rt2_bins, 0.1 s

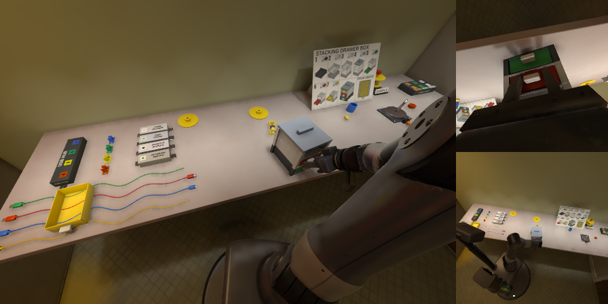R 439 -124 79, 51 30 -81, -51 86 0, 45. Base. Camera 17 160 613, 64 6 -77, 9 -100 0

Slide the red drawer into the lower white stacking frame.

0 127 127 128 128 128 128 151 128 128 128
